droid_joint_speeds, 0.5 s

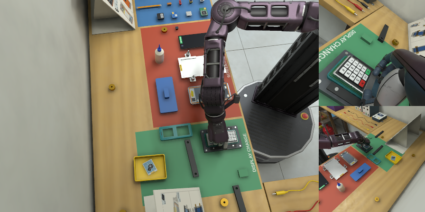R joints 47 81 -63 100 102 -41 -20, 442 -326 21, -7 14 -99, 86 50 1, 16, tips 15 19 90, 14 59 90, 5 36 62, -8 34 55, -18 33 50. Torso joints 597. Base. Camera 736 -439 901, -34 -15 -93, -38 92 -1

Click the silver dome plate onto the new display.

[0.04, 0.04, 0.03, 0.06, 0.00, -0.06, 0.05, 0.79, -0.003, -0.001, 0.002, -0.001, 0.002, 0.002, 0.000, 0.000, 0.000, 0.000, 0.000, 0.000, 0.000, 0.000, 0.000, 0.000, 0.000, 0.000, 0.000]
